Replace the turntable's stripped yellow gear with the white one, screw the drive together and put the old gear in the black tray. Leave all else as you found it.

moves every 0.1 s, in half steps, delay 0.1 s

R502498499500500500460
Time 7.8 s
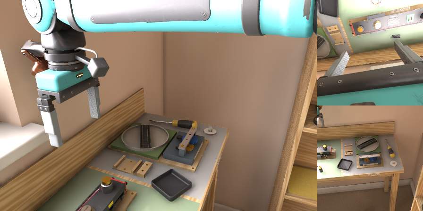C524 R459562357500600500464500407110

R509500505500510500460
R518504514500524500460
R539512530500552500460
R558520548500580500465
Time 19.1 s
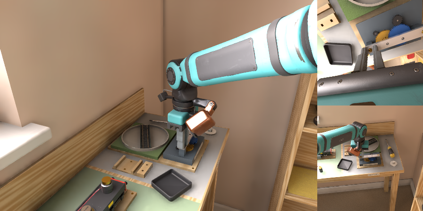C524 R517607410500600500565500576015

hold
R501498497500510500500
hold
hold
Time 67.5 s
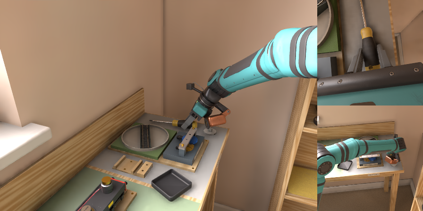C524 R524621467447583517532500595033

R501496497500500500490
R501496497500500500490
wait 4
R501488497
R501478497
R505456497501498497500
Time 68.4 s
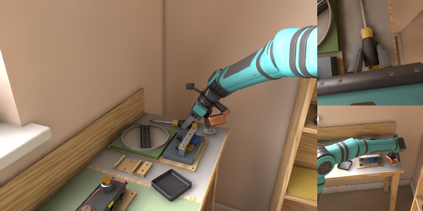C524 R524620467447583517532500595033

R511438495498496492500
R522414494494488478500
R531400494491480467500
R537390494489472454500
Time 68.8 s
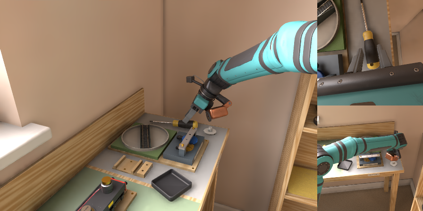C524 R526610467453587514527500596034

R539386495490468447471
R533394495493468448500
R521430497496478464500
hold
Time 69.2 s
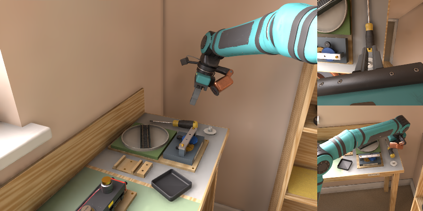C524 R532592466478597503510499600000

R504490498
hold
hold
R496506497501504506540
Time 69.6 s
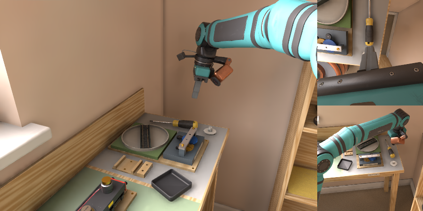C524 R532590466482598502507499600000

R492518497502508513540
R486538498503514525540
R478554500505520538525
R473566499506524546500
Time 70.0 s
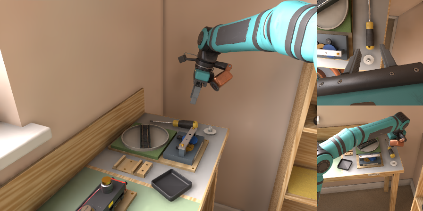C524 R530596466471596505514499599052

R471570500510526549500
R476566500510524540500
R483558501508518531500
R489542501505512520500
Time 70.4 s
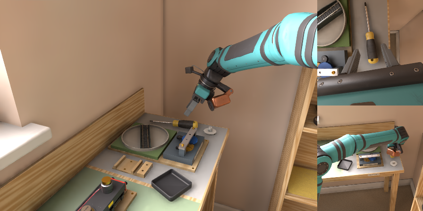C524 R525607467450585514527500596052

R496528500
R499512498
hold
hold
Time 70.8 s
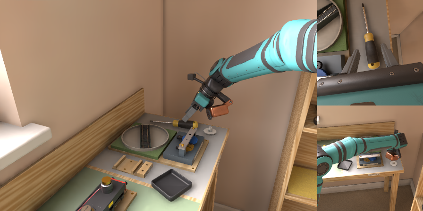C524 R525611467446583517530500595052

hold
R501502497
R499508498
R499518498
R499526498
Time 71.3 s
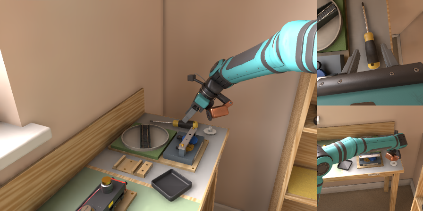C524 R524613467447583516530500595052

R501530497
R501530497502500499500
R501524497
R499520498
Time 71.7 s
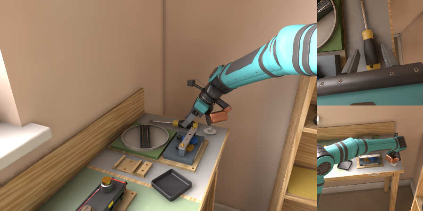C524 R524619467447583517530500595052

R499514498
R501508497
R501502497
hold
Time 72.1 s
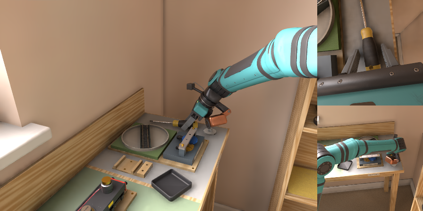C524 R524621467447583517530500595052

R502498499500500500460
R502498499500500500460
R502496499500500500460
hold
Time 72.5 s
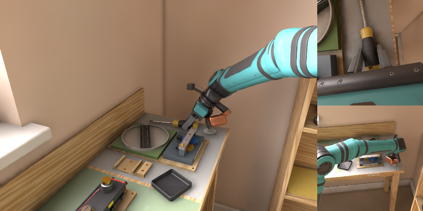C524 R524621467447583517530500595033

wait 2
R501492497
R501488497
R501478497
R501472497
R501466497
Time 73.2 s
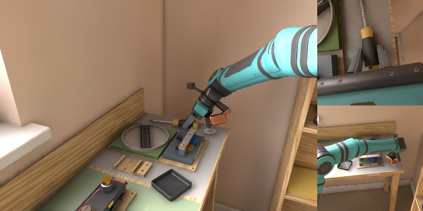C524 R524619467447583517530500595033

R501466497
R501470497
R501478497
R499486498
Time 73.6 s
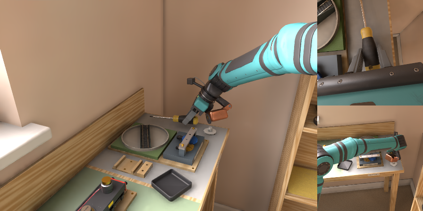C524 R524615467447583517530500595033

hold
hold
hold
R507482497498496496500
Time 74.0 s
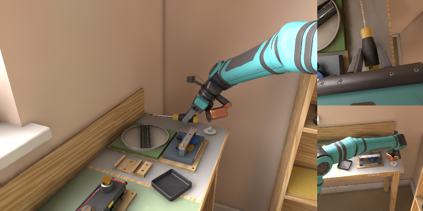C524 R524614467447583517530500595033

R515466495497492488500
R526438494492484475500
R534414493490478460500
R537396494490472451500
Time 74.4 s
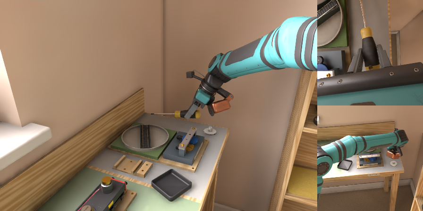C524 R528606466456589510522500598033

R536388496492468446500
R530386497495464443500
R522390496497462442500
R516400492501460442500
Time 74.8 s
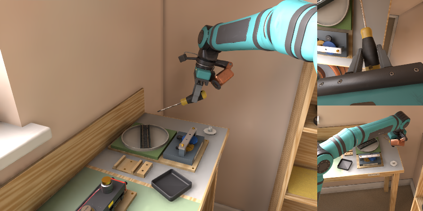C524 R533587466486599501502500600033

R510410489504458443500
R505424482509456445500
R500434476512454446500
R494444468515452447500
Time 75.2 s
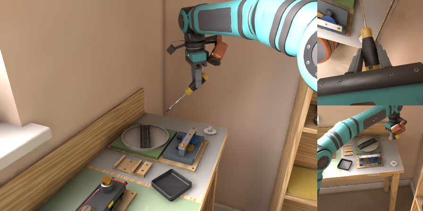C524 R534574464519598505476499597033

R490450460517452448500
R487456453522452452500
R485462445525450455500
R488466437527450459500
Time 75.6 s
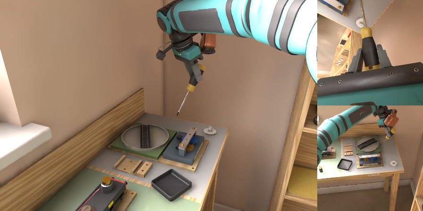C524 R532567457542587525450499586033

R488472433529450462500
R493478428530452466500
R494484427530454470500
R498492435526460476500
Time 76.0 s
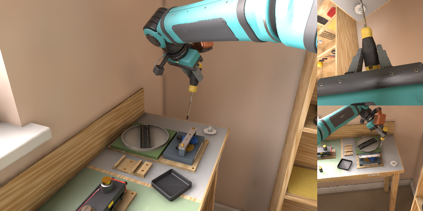C524 R530563445548570552427499568033

R499502447521468483500
R501512464513480490500
R500518480508488494500
R500518491
